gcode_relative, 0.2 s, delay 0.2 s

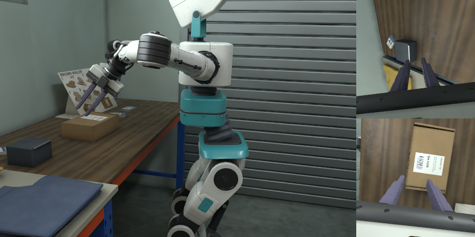R 511 -203 177, 8 27 -96, 97 -26 1, 60. L 492 239 209, 62 0 -79, -79 0 -62, 30. Base. Camera 90 1382 483, 4 -97 -25, -100 -5 3

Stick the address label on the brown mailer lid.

T1 G91 G1 X-14.0 Y-17.2 Z11.6
